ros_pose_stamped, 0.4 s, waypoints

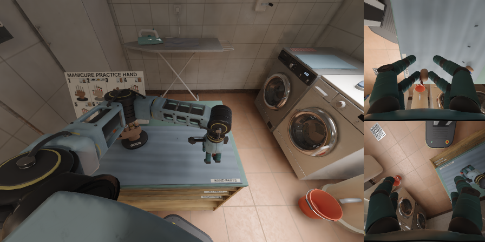R 334 -241 456, 0 0 -100, 0 100 0, 112, tips 19 -66 131, 19 66 131, -19 66 131, -19 -66 131. L 407 61 117, 1 -1 -100, 87 50 1, 32, tips 19 24 131, 19 -24 131, -19 -15 129, -19 15 130. Base. Head 29 49. Camera 122 37 632, 58 32 -75, 48 -88 0
right_pose: {position: {x: 0.3336, y: -0.2415, z: 0.4557}, orientation: {x: 0.000, y: -1.000, z: -0.002, w: 0.001}}
right_gripper: {position: 0.1117}
right_thumb: {thumb_x: 0.0186, thumb_y: -0.0659, thumb_z: 0.1311}
right_index: {index_x: 0.0186, index_y: 0.0657, index_z: 0.1312}
right_middle: {middle_x: -0.0186, middle_y: 0.0657, middle_z: 0.1312}
right_ring: {ring_x: -0.0186, ring_y: -0.0657, ring_z: 0.1312}
left_pose: {position: {x: 0.4072, y: 0.0605, z: 0.1173}, orientation: {x: 0.502, y: 0.865, z: -0.002, w: 0.010}}
left_gripper: {position: 0.0319}
left_thumb: {thumb_x: 0.0186, thumb_y: 0.0242, thumb_z: 0.1313}
left_index: {index_x: 0.0186, index_y: -0.0239, index_z: 0.1313}
left_middle: {middle_x: -0.0186, middle_y: -0.0147, middle_z: 0.1294}
left_ring: {ring_x: -0.0186, ring_y: 0.0145, ring_z: 0.1297}
base: {forward: 0.0000, left: 0.0000, turn_left: 0.000}
head: {pan: 0.499, tilt: 0.853}

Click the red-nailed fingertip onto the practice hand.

right_pose: {position: {x: 0.3334, y: -0.2411, z: 0.4558}, orientation: {x: 0.000, y: -1.000, z: 0.000, w: 0.001}}
left_pose: {position: {x: 0.3857, y: 0.1855, z: 0.1645}, orientation: {x: 0.502, y: 0.865, z: -0.002, w: 0.000}}
left_gripper: {position: 0.0321}
left_thumb: {thumb_x: 0.0186, thumb_y: 0.0250, thumb_z: 0.1313}
left_index: {index_x: 0.0186, index_y: -0.0237, index_z: 0.1313}
left_middle: {middle_x: -0.0186, middle_y: -0.0034, middle_z: 0.1246}
left_ring: {ring_x: -0.0186, ring_y: 0.0034, ring_z: 0.1250}
base: {forward: 0.0000, left: -0.0005, turn_left: -0.001}
